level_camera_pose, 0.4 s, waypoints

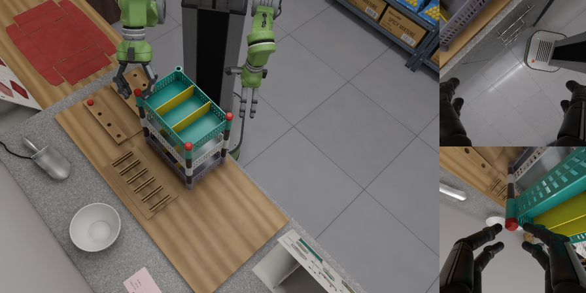R -180 861 632, 0 82 -58, 100 -2 -3, 34, tips 18 -25 147, 18 25 147, -18 24 146, -18 -24 146. L 157 1052 784, -7 100 0, -3 0 100, 126, tips 18 91 135, 18 -91 135, -18 -92 135, -18 91 135. Base. Camera 1184, 6 88 48, 100 -6 0
R455715408500582442600498497034t500500500i500500500m500500500r500500500 L539763446493600500497500600126t500500500i500500500m500500500r500500500 B500500500

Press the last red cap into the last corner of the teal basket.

R447709413493581442599499487034r500501500 Lm500501499
